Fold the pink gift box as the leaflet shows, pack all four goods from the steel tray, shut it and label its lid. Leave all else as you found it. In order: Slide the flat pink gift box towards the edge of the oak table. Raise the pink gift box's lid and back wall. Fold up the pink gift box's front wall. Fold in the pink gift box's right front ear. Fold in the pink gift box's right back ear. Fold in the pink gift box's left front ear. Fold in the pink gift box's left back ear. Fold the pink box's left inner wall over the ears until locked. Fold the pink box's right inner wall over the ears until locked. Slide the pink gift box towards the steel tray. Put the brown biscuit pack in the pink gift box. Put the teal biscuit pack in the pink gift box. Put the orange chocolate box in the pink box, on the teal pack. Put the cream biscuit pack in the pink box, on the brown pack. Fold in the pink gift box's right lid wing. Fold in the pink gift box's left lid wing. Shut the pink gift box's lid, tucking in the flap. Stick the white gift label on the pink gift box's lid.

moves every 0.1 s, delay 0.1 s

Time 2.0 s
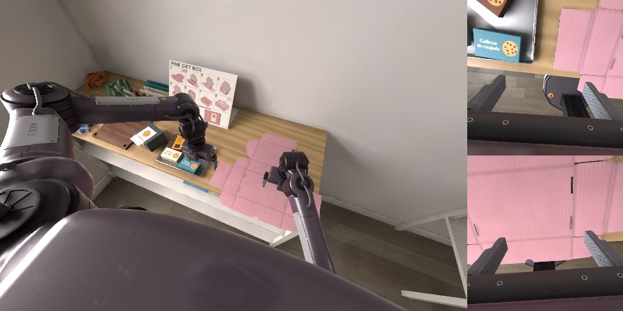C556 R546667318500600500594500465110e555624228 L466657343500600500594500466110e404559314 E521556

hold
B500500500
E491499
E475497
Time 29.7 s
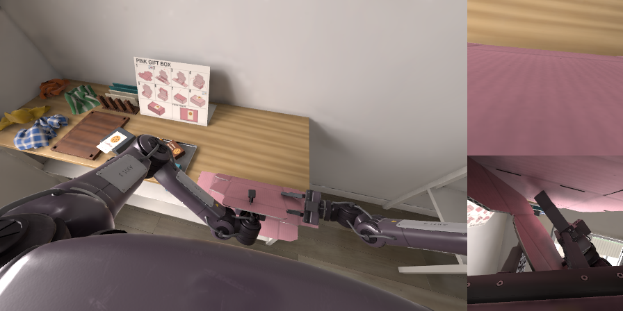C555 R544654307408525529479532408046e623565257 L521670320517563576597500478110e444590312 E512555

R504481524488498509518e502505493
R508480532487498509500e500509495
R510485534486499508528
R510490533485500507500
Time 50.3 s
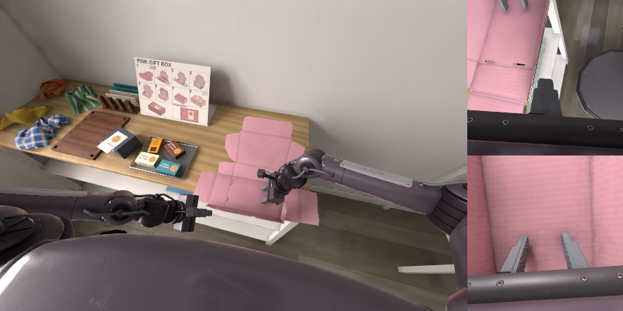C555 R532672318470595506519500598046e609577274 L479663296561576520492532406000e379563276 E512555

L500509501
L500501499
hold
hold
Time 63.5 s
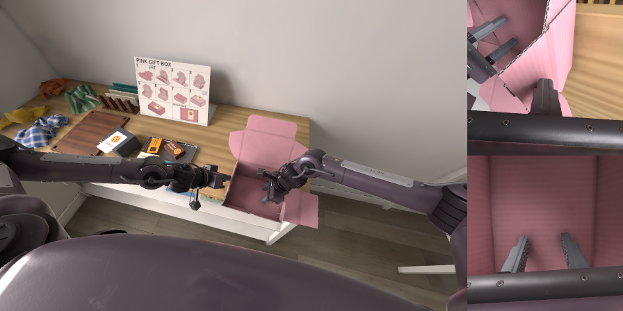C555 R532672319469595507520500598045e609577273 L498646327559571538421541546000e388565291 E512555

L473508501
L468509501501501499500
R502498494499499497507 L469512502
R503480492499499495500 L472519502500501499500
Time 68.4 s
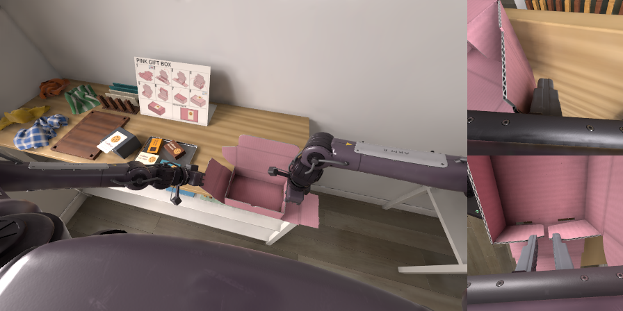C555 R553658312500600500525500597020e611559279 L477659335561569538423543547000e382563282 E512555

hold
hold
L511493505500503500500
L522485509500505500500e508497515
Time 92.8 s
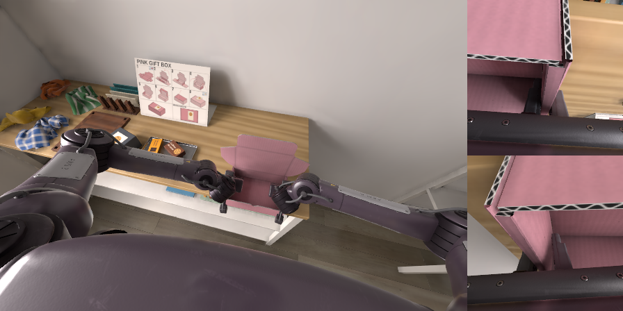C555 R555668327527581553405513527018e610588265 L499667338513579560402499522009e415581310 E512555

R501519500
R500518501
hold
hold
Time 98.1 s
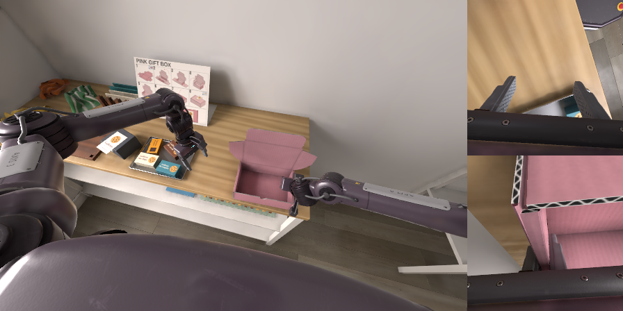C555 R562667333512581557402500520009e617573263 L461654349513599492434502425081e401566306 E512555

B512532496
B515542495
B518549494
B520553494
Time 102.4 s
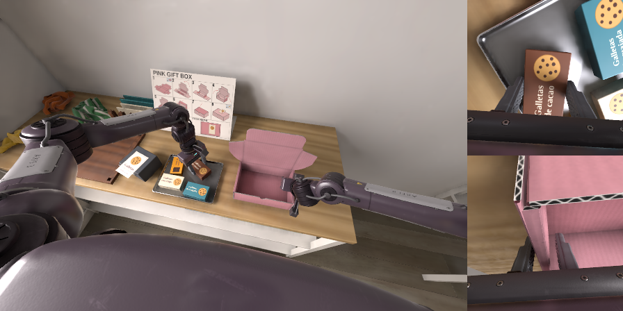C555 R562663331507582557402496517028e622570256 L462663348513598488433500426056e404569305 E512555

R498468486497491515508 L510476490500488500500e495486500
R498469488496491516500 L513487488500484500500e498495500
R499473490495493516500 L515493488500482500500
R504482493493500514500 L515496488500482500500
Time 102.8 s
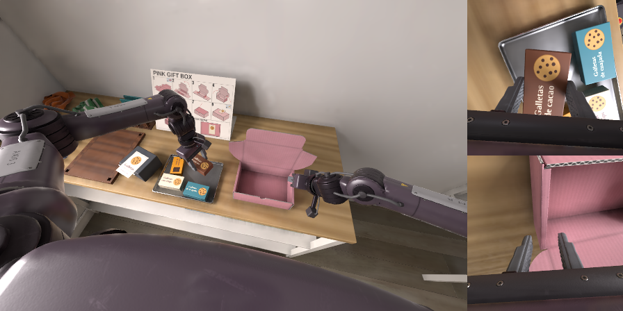C555 R561649327481583552403474506036e629561244 L466653345514599492449500414056e402565305 E512555

R508490495490506513500 L514496488500482499500
R510494496488509512500 L514495488500482499500
R511496495488509511504 L515494488500482500500
R511496495489509511500 L515495487499482500500
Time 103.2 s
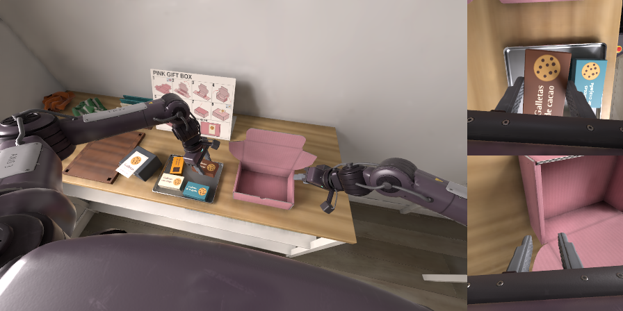C555 R564645325469586541411458519036e630559240 L473651340517599496475500403056e401567304 E512555

R511496496488510511505 L515495487500482500500
R511496496488510511500 L514495487500482500500
R510496496489509511500 L514495487500482500500
R510496496489509511500 L514495487500482500500
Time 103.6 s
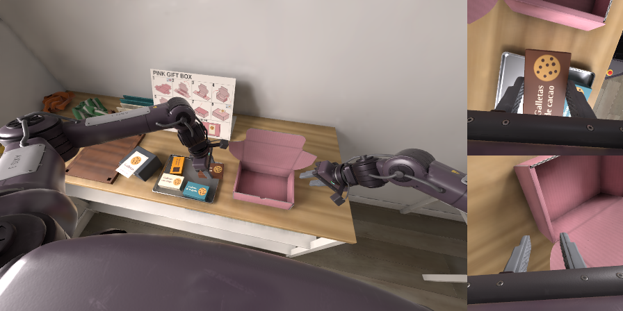C555 R569644323459586531424450540041e630558239 L479650335517599500502500400056e402568305 E512555

R510495496488509511500 L514495488500482500500e507498506
R510495496488510511500 L515495488500482499500e510495508
R510495497489510511503 L517495489500482500500e513493511
R509495498489509511500 L520496491500482500500e520494514
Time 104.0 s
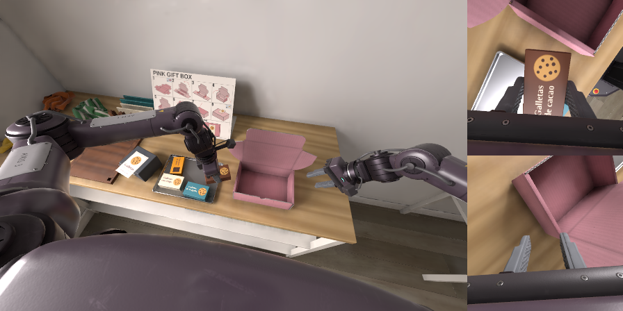C555 R574642322449583522440447560041e631558238 L486648330516598505530500405056e406567308 E512555

R509494499488509512504 L525497493500482500500e525492517
R508494501488509512500 L529498495500482500500e531494518
R508494502489509511500 L532498497500482500500e536493518
R507493504489509511500 L534499498500482499500e541489517
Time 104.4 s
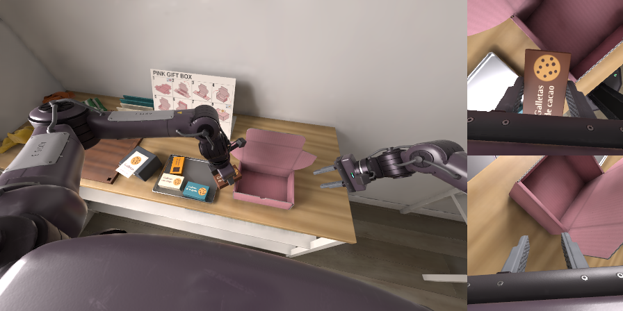C555 R578640322437576516459450576045e630558240 L498647328514599509555500416056e419564316 E512555

R506492505488509511500 L535499499500482499500e543488515
R505492507488510511500 L535499498500482500500e546490512
R505492509489510511500 L535499499500482500500e546495508
R505492510489509511500 L534499499501482500500e543499505
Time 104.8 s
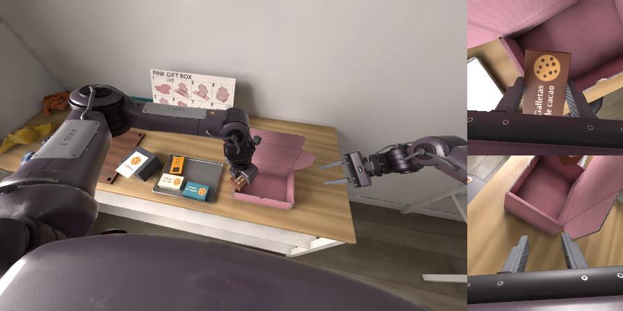C555 R581637325427567513480460589045e628560244 L514647327511599513576500435056e438560321 E512555

R504492511489509511500 L534499498501482499500e543503501
R504491511489509511500 L535498498500482499500e542510497
R504490511488509511500 L534499498500482500500
R504491511488510511500 L533501498500481500500
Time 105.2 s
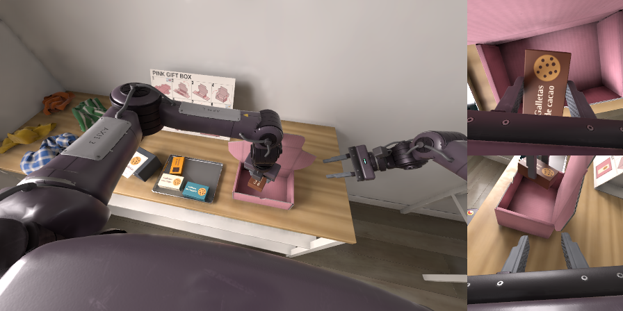C555 R584634330418556513498475597045e626562251 L530647327507599516591500458056e456563320 E512555

R505491512489510511500 L531503499500483499500
R505492511489509511500 L522513499500488499500
R503491514489509510500 L512526498501494500500
R498493526493506507500 L503535499501498500500
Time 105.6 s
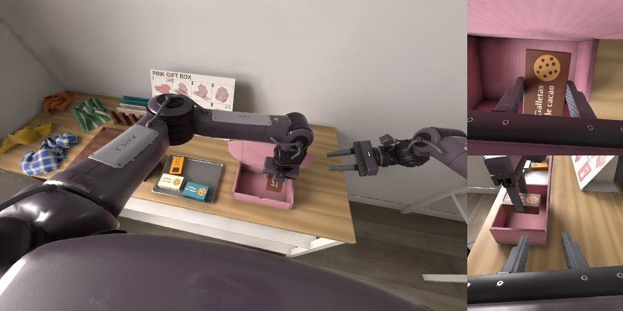C555 R587630336412544517515494599045e622565257 L541652327503599517598500479056e468567317 E512555

R493495535497503504500 L499539499
R493497525499501501500 L498533500
R496498508 L498524499
L499511498
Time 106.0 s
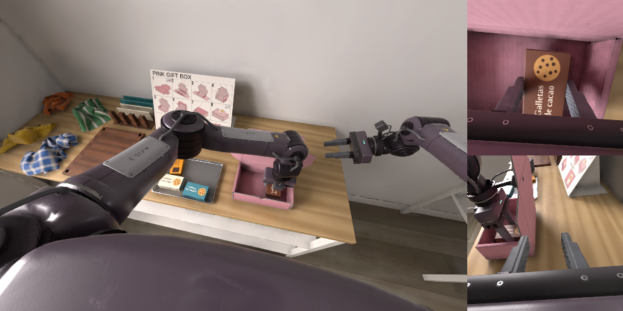C555 R586629347410540518520500598045e616564268 L542667327503599517598500480056e471575313 E512555

L500502497
hold
hold
hold
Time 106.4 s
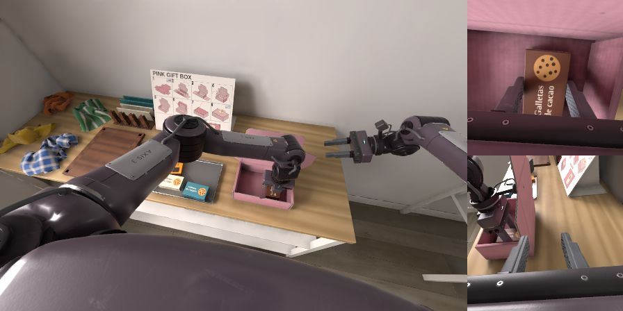C555 R586628348410540518520500598045e615564269 L542669327503599517598500480056e471575314 E512555

hold
R497499497
R496498497
hold
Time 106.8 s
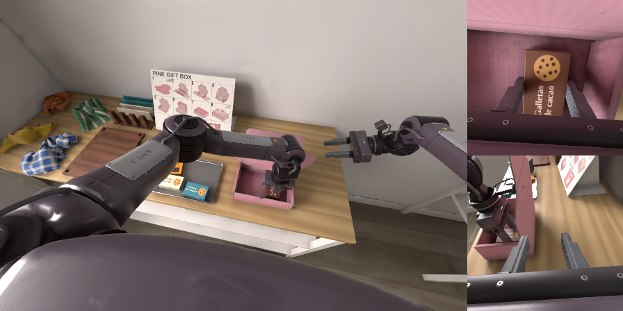C555 R586628348410540518520500598045e616564268 L543669327503599517598500480056e471575313 E512555

R497499498
hold
hold
R498499498 L499499499500500500500
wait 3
L499499499500500500518
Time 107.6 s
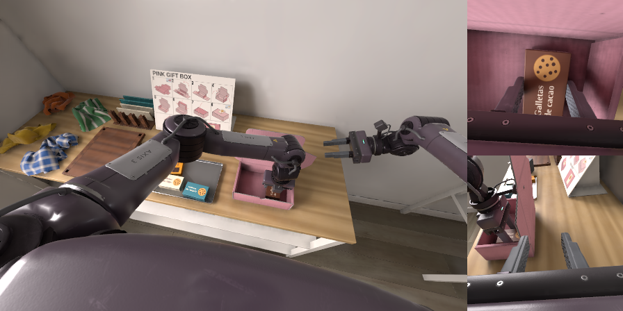C555 R585628347410540518520500598045e616565268 L543669327503599517598500480056e471575313 E512555

hold
hold
hold
L498494499
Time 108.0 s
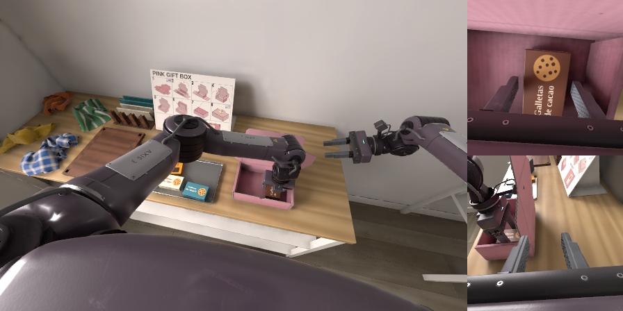C555 R585628347410540518520500598045e616564268 L543669327503599517598500480074e471575313 E512555

L498475500
L497457501
L493454500500502500500
L487461499500506500500e487473511
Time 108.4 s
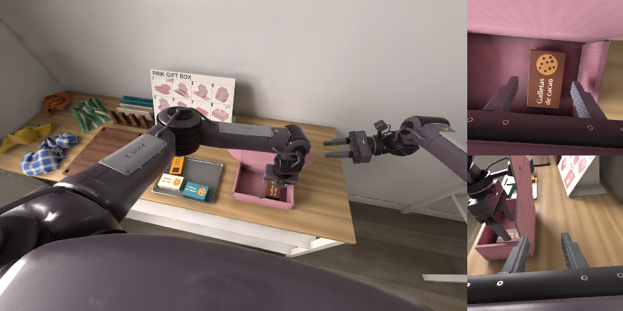C555 R585628347410540518520500598045e616565268 L541654327504598517598500479074e467569316 E512555

L476478499500511500500e479471512
L465492500500516500503e467478511
L461498500500519500500
L461498500500519500500
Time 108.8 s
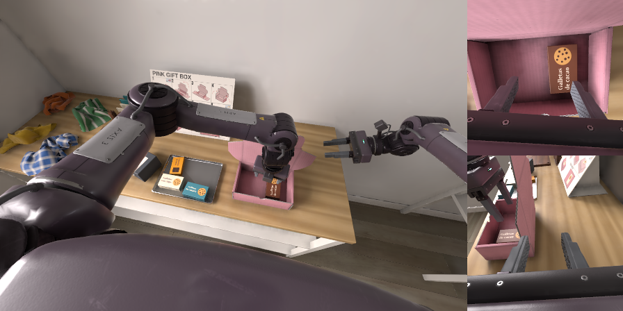C555 R585628347410540518520500598045e616564268 L528648327507598516590500457074e453559321 E512555

L462498499500518500500
L462498499500519501504
L462499499500519501500
L462499500499519500500
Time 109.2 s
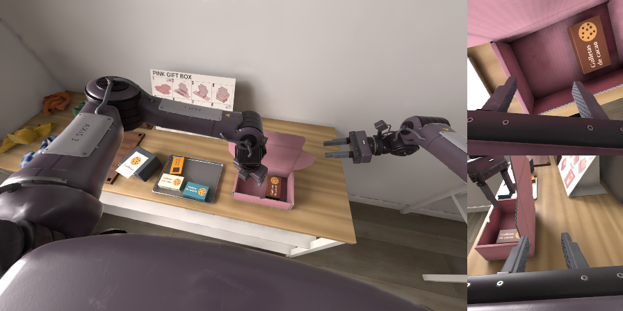C555 R585628347410540518520500598045e616564268 L512648327511598514574501433078e435557321 E512555

L461498500499518500500e460491492
L461498500500518500500e461489490
L463499499500519500500
L464500498500519500503
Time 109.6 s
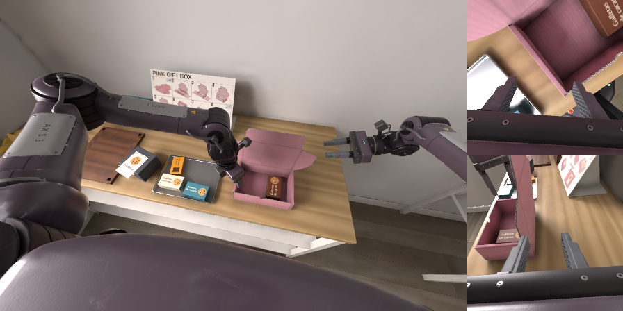C555 R586628347410540518520500598045e617564268 L496647327515598509552500415078e417553316 E512555

L466502497500518500500
L469503497500518500500
L471505495500519500500
L472506494500519500500
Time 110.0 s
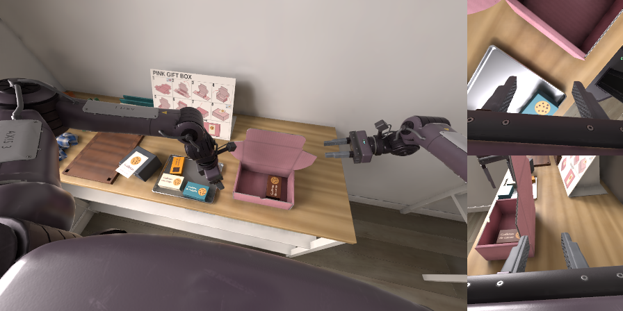C555 R586628347410540518520500598045e617564268 L483649326517598505526500403081e404552308 E512555

L473507494500519500500
L474507494500519500500e485497488
L474507494500519500500e488496489
L473507494500518501500
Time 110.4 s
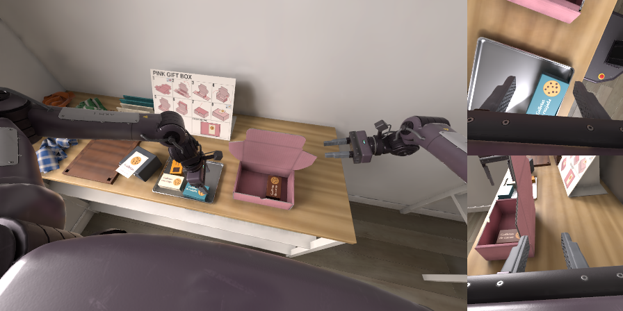C555 R586628347410540518520500598045e617564268 L471652323518598499497500400081e396551302 E512555

L473507494500518500500
L476506495500517500500
L486503496500510500500
hold
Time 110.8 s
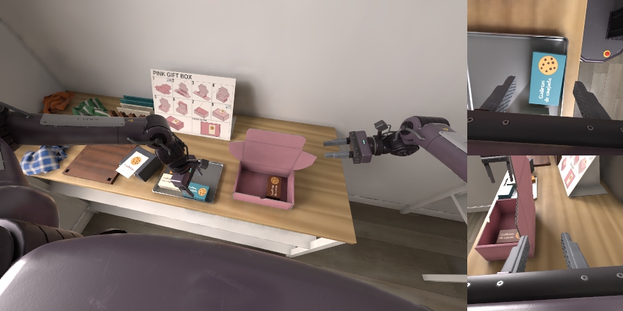C555 R586628347410540518520500598045e617564268 L462655322517598495475500403081e391551297 E512555

hold
L500502499
L499516498
L499530497
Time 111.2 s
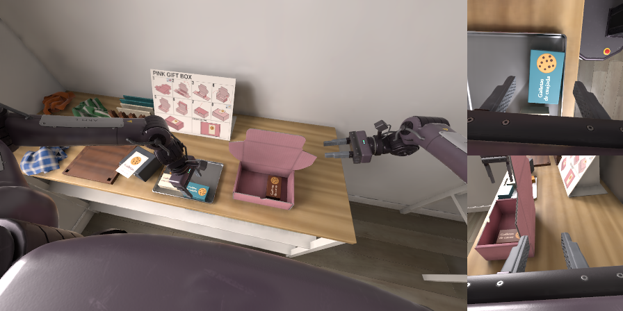C555 R586628347410540518520500598045e616564268 L462658321517598495474500403081e391552298 E512555

L499531498
L499525499
L499513499
L500503499
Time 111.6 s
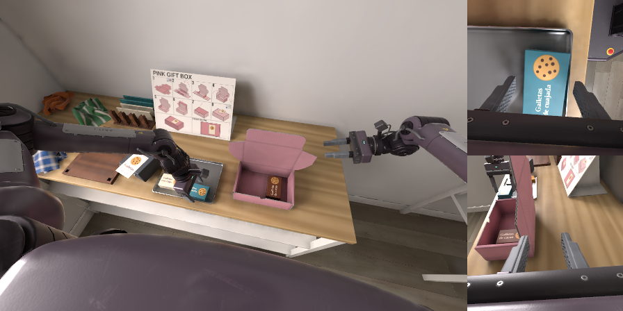C555 R586628347410540518520500598045e617564268 L462669321517598495475499403081e394557300 E512555

hold
L499499499501500500472
hold
hold
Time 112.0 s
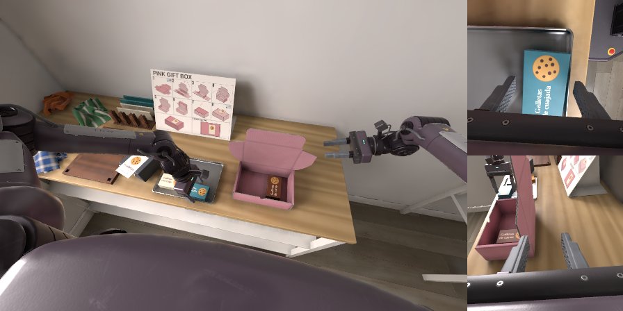C555 R586628347410540518520500598045e617564268 L462669321517599496475500403081e394557300 E512555

hold
hold
hold
L500500499
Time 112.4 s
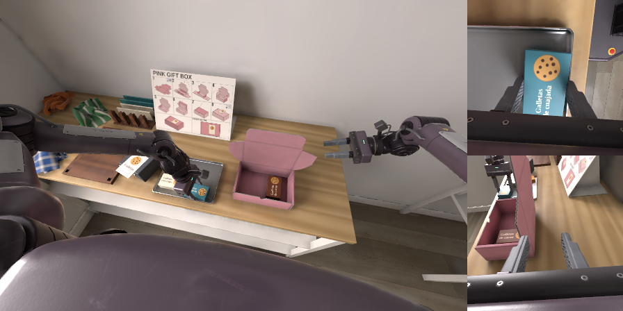C555 R586628347410540518520500598045e617564268 L462669321517599496475500403056e394557300 E512555

hold
L500500499500500500494
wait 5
L500478499e498489499
L502459500500499500500
L506462501500493500500
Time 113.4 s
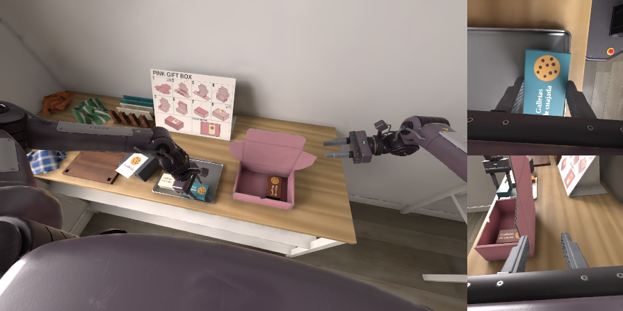C555 R586628347410540518520500598045e617564268 L462660321517598496475501403056e392553298 E512555

L511477500499487500500
L515488502500483500500
L516493504500481500500
L517494503500481500500
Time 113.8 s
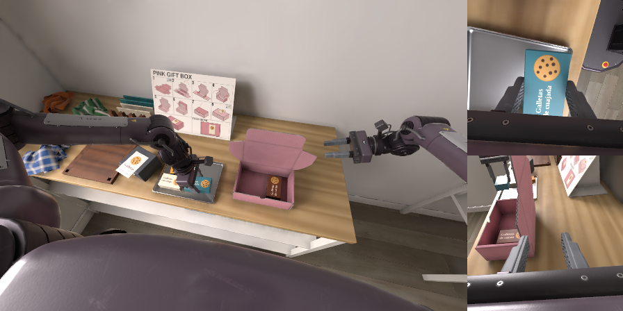C555 R586628347410540518520500598045e617564268 L468653323517599500499500400056e393552300 E512555

L517494503500482500500
L517494502500482500500e514499513
L516495502500481500500e514498513
L517494503500481499500
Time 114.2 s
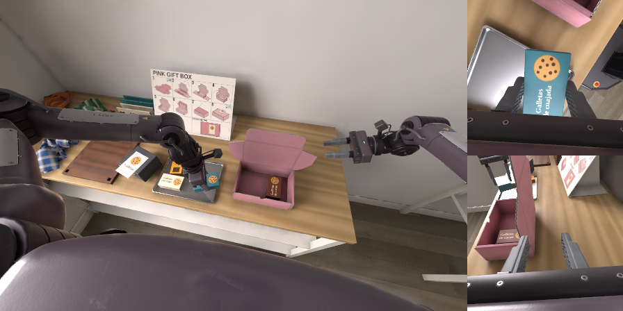C555 R586628347410540518520500598045e617564268 L476651324516599505528500404056e398552305 E512555

L516494503500481499500
L516495503500481500500
L516495503500482500500
L517495503501481500500
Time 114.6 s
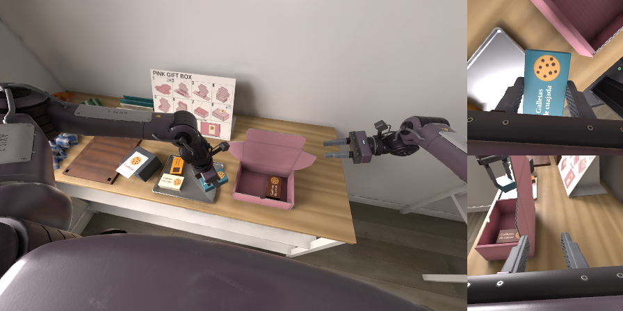C555 R586628347410540518520500598045e617564268 L483649326515598509554500416056e405553309 E512555

L519494503501481500500
L523495502500481500500
L527497503500481500500e535502516
L532498503500481500500e540503516
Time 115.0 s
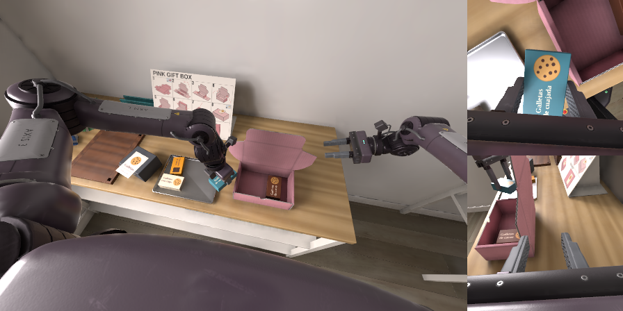C555 R586628347410540518520500598045e617564268 L493647328511598513576500435056e416554316 E512555

L535498503500481500500e543505514
L537499503500481500500e545505512
L538499503500482499500e544504509
L537499503501482499500
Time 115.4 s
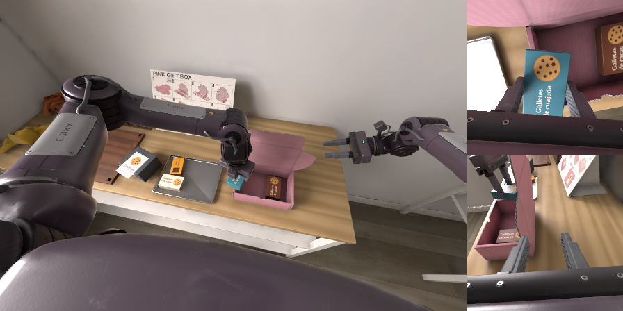C555 R586629347410540518520500598045e616565268 L510647330507599516591500459056e435556321 E512555

L535501503501482500500
L525512502500486500500
L515525501500492500500
L505536500
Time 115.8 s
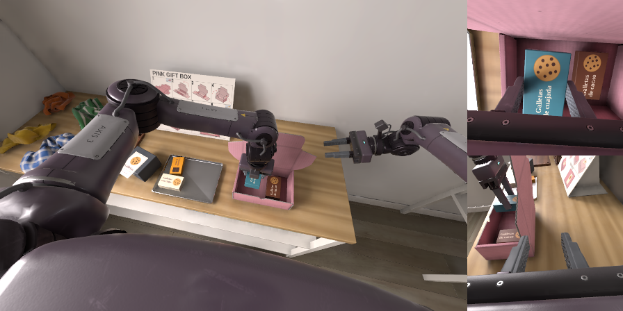C555 R585628347410540518520500598045e616564268 L521653331503599517598501479056e450561321 E512555

L500540499
L498535499e506516496
L498525499500500499500
L498513499
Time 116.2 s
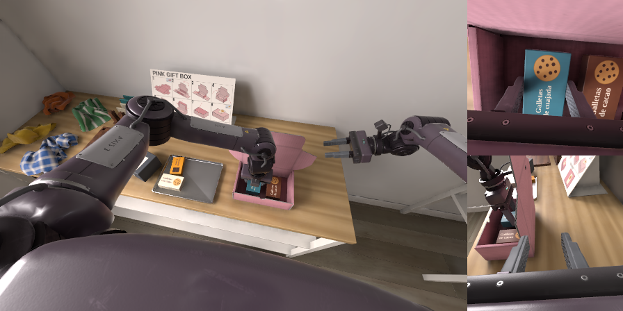C555 R585628347410540518520500598045e616564268 L522668331503599517598500480056e453569319 E512555

hold
hold
hold
L499499499
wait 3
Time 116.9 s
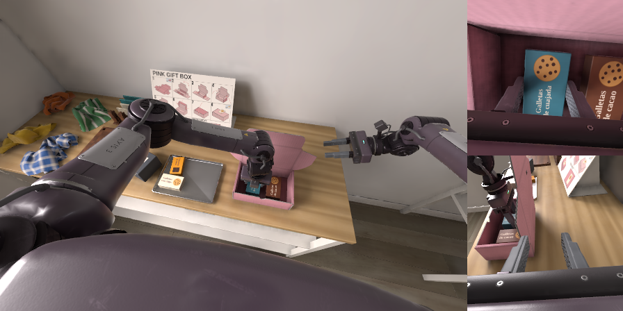C555 R585628347410540518520500598045e616564268 L522669331503599517598500480056e453569319 E512555

L499499500500500500518
hold
hold
hold
hold
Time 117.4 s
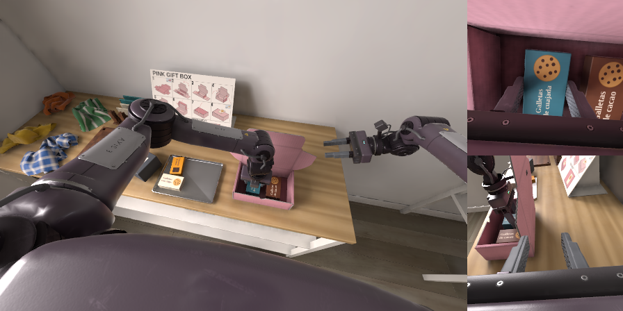C555 R585628347410540518520500598045e616564268 L522669332503599517598500480072e453569319 E512555

hold
L498491499
L498471499
L497455499
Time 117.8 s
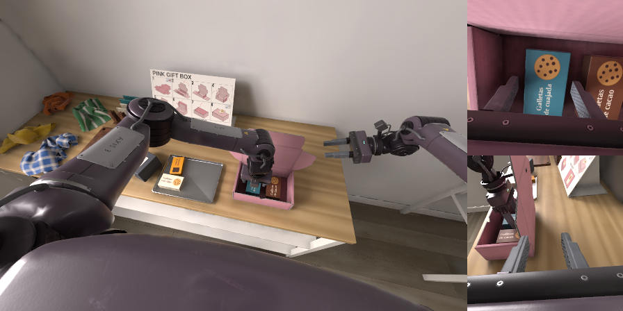C555 R585628347410540518520500598045e616564268 L522663332503599517598500480074e451566320 E512555

L493455498500503500500e489476505
L484465497500507500503e481478504
L472481496500513500500
L463493495500517500500
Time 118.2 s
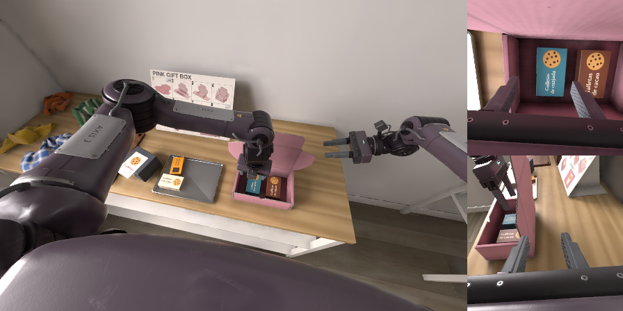C555 R585628347410540518520500598045e616565268 L515649331505598517595500469074e441558322 E512555

L460497495500519500500
L460498495500519500505
L460498495500519500500
L460498497500516500500e458493486
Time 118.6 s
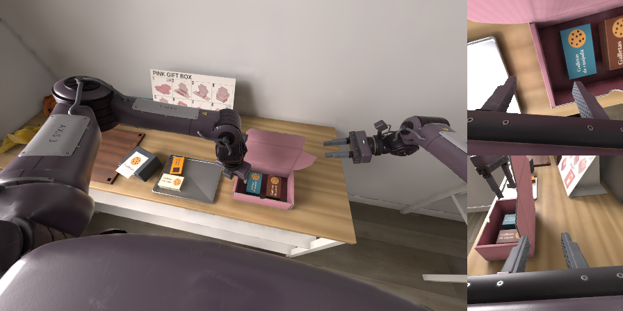C555 R586628347410540518520500598045e617564268 L498648328510598515582500443079e422555317 E512555

L459500501500510500500e461492484
L457502506500502500500
L456504513500491500500
L455505517499484500496
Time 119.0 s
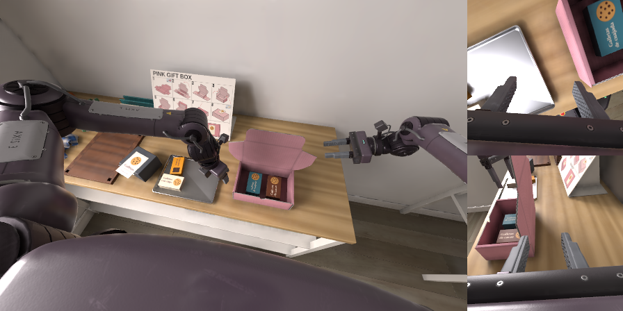C555 R586629347410540518520500598045e616565268 L480649331511598515580500440079e405554309 E512555

L455506519500481500500
L455506519500481501495
L455506519500481501500e482498485
L456506519500481500500e485497486
